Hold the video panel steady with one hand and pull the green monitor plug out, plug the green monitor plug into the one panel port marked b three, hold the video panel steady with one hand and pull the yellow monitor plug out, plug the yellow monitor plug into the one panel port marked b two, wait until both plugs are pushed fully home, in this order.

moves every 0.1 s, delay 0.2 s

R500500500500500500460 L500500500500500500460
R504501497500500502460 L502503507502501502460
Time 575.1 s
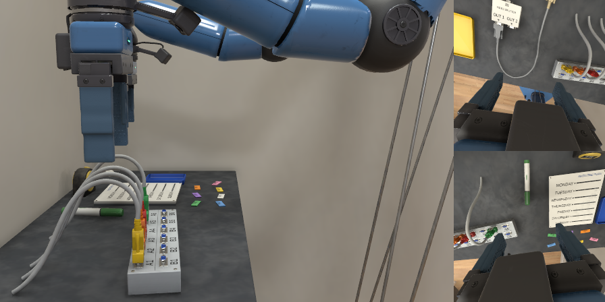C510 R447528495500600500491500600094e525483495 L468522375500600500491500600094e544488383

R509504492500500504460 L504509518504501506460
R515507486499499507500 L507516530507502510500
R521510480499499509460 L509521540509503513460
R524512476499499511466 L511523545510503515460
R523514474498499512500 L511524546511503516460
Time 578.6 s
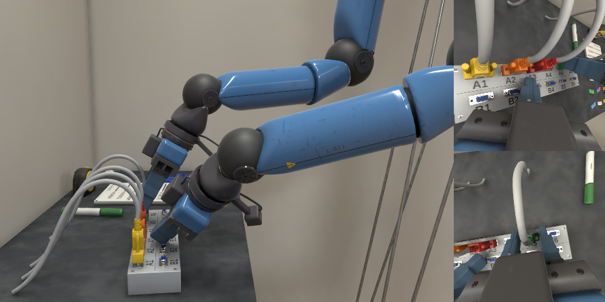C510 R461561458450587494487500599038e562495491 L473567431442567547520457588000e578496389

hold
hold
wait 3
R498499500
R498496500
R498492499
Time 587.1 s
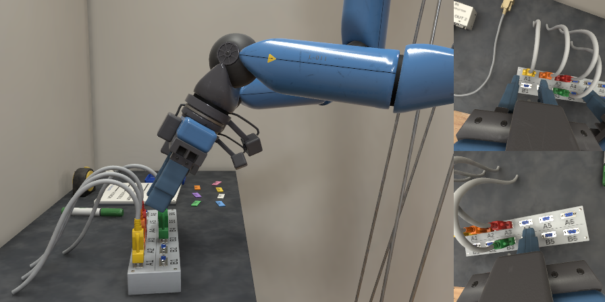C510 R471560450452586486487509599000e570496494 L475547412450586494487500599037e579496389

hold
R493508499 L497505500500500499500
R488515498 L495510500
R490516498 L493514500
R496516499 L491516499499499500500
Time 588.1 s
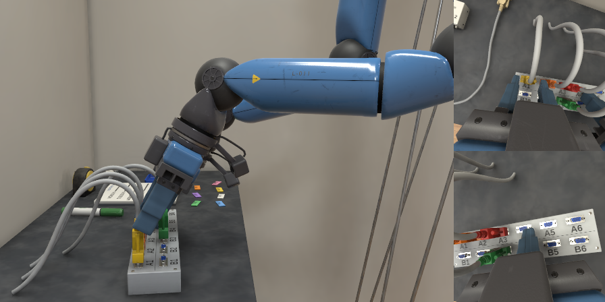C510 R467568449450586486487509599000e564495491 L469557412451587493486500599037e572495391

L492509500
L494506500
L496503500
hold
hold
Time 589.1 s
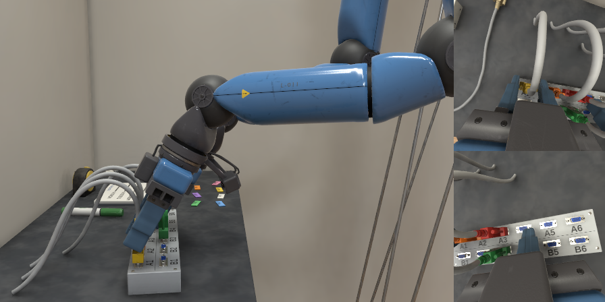C510 R467568449449585486487509599000e565496491 L466561411451587493486500599037e569495392

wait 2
L497499500
L497496500
L497492500
L497488500
L498484500500500501500
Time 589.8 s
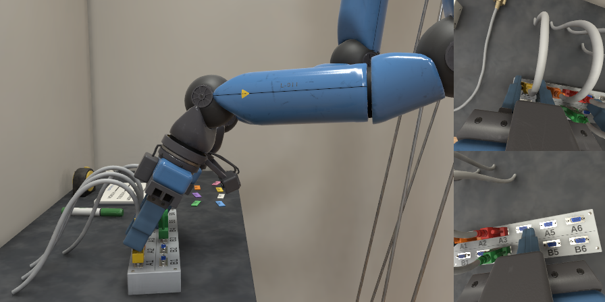C510 R467568449449585486487509599000e565496492 L466561411451587493487500599030e569495392

L499484500
L500492500
L498495500
L497498499
hold
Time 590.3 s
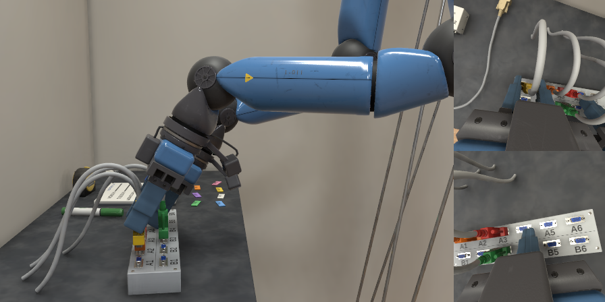C510 R467568449449585486487509599000e565496491 L467554412450587493487500599030e571495391

hold
hold
hold
hold
L496502500
L495503500
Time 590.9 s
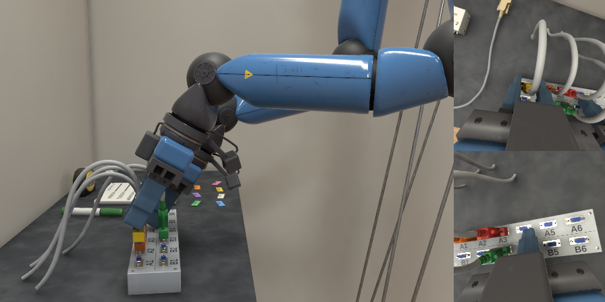C510 R467568449449585486487509599000e565496491 L467553411451587493487500599030e571495391

hold
hold
R503519502 L498501500
R502509502 L503501501
R502498502 L509501502
R503486502 L516501506
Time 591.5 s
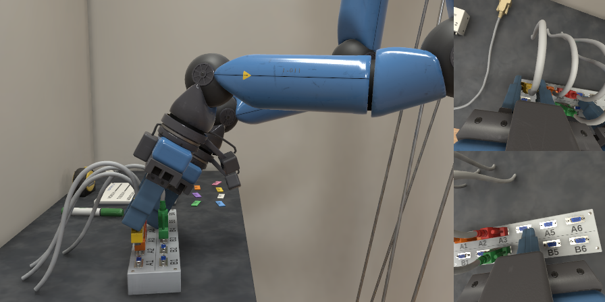C510 R467568449449585486487509599000e565496491 L467554411451587493487500599030e571495391

R505474503500500500540 L521499510
R512472507500500500540 L516499516500500500500
R519475511500500500540 L506501522
R523474515500500500540 L499504522501500499500
R525472518500500500540 L497508519
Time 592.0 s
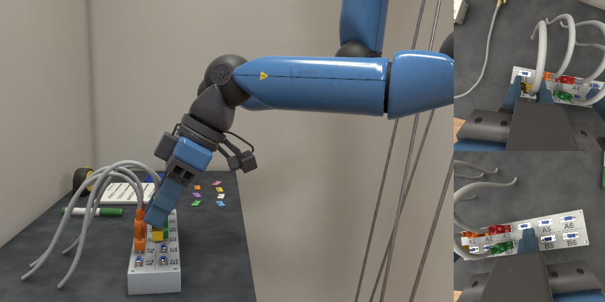C510 R471558452451586486487508599000e572496495 L474554417451587493487500599030e576496391

R522476515500500500540 L497510512
R517483511500500500534 L499510506
R510491505 L500506501
R504497501
hold
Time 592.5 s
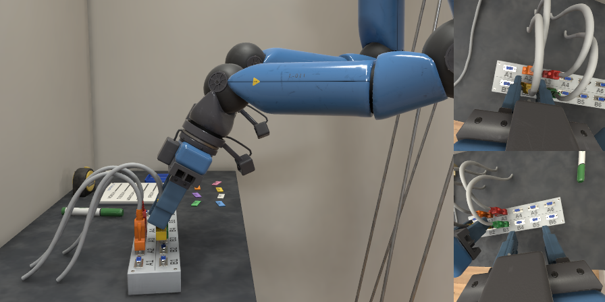C510 R482546459451586486487509599060e584495500 L473558424452587494486500599030e572495393

hold
hold
hold
L501500501
L502499501
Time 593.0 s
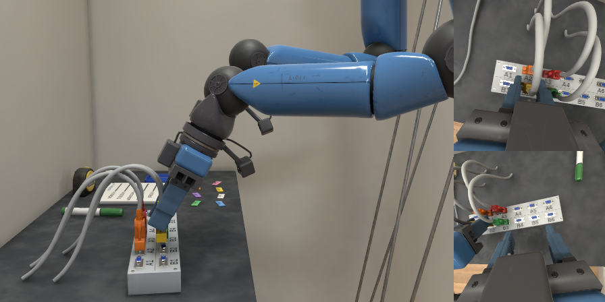C510 R482545459451586486487508599060e584495500 L473558424452587494487499599030e572495393

L502499500
hold
hold
L501502500
L501504500
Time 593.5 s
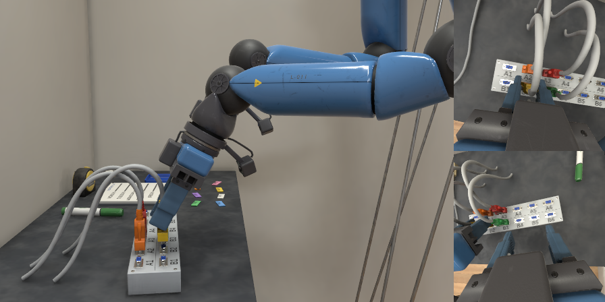C510 R482545459451586486487508599060e584495500 L474558424452587494487499599030e573495393

L501505500
L501504500
L501506500
L501508500
L502511500
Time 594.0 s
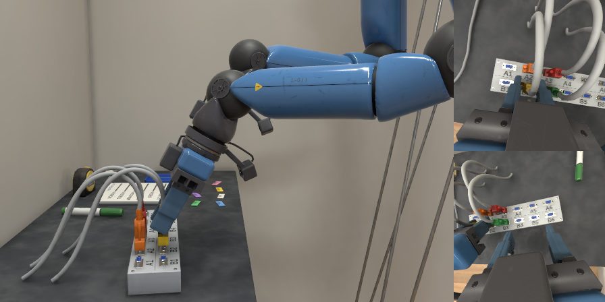C510 R482545459451586486487508599060e584495500 L474560424451587494487500599030e573495393

L502514499
L502516499
L503516499
L503516499500500498500
hold
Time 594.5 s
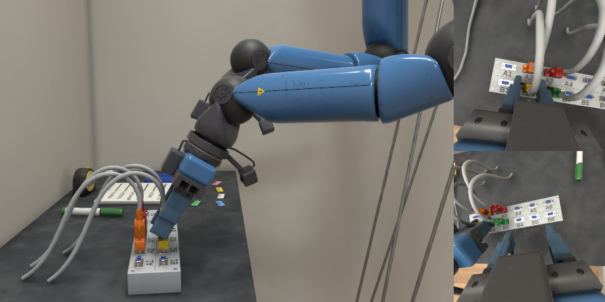C510 R483545459451586486487508599060e584495500 L474562424450586494486499599031e573495393

hold
hold
L502510499
L502507500
L501503500
L501501500500500498510
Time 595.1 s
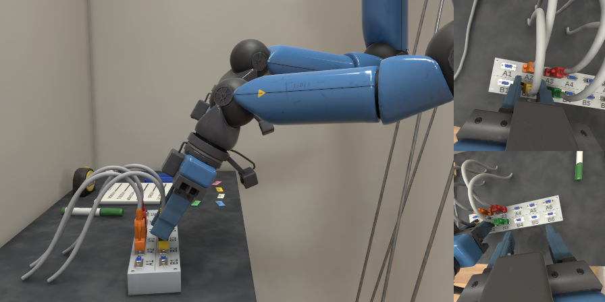C510 R483545459451586486487508599060e584495500 L474562424450586494487499599030e573495393

L501500500500500499507
hold
hold
L500499501
L504494501
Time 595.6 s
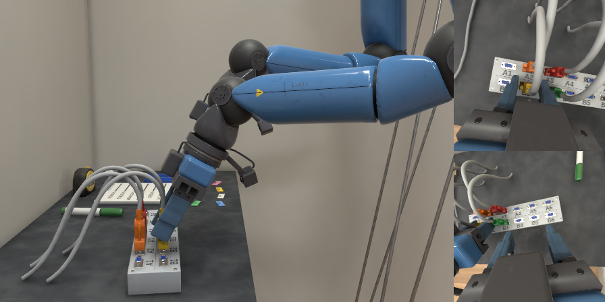C510 R482545459451586486487508599060e584495500 L474562424451587494487499599037e573495393

L510488501
L514485502
L517482502
L521475502
L525468503500500500523
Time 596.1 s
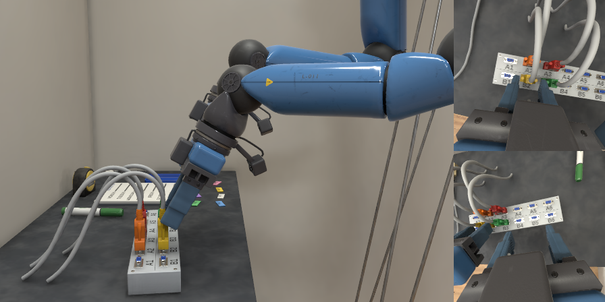C510 R482545459451586486487508599060e584495500 L480555425451587494487499599037e578496390

L525466503
L523466503
L518472503
L512480502
L506490501
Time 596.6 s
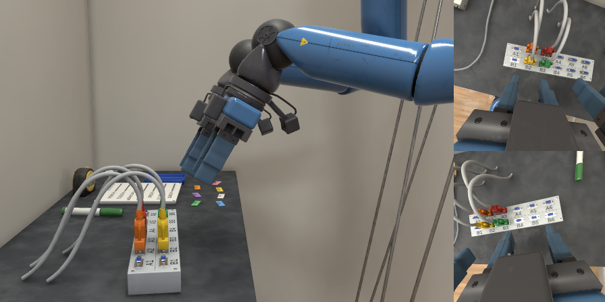C510 R482545459451586486487508599060e584495500 L492538427451587494487499599054e586496385

hold
hold
hold
hold
hold
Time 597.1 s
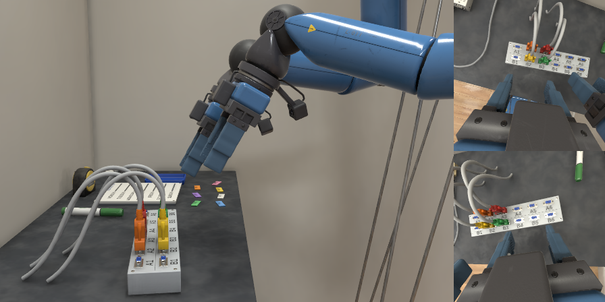C510 R482545459451586486487508599060e584495500 L494535427451587494487499599060e587496385

hold
hold
hold
hold
hold
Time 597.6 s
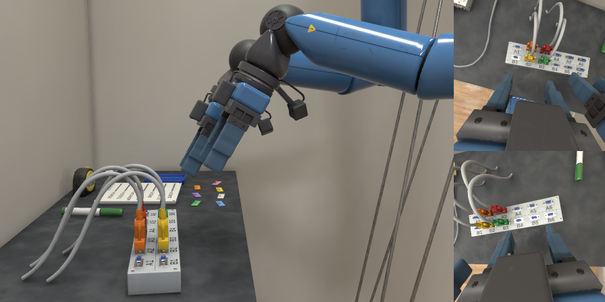C510 R482545459451586486487508599060e584495500 L494535427451587494487499599060e587496385

hold
hold
hold
hold
hold
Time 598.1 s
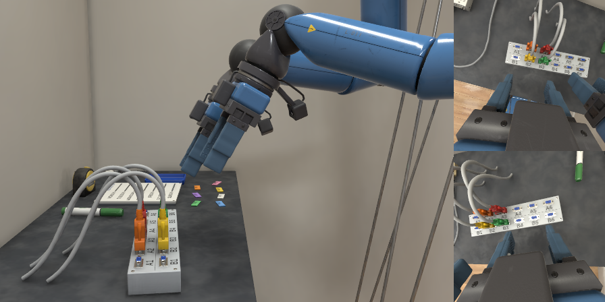C510 R482545459451586486487508599060e584495500 L494535427451587494487499599060e587496385

hold
hold
hold
hold
hold
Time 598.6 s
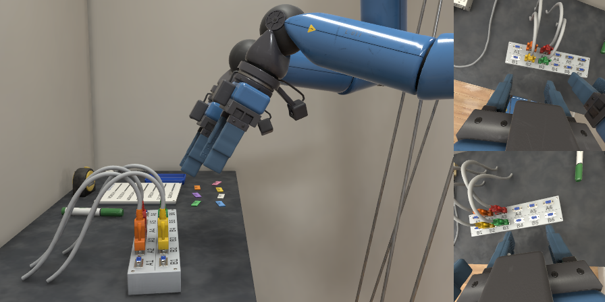C510 R482545459451586486487508599060e584495500 L494535427451587494487499599060e587496385

done
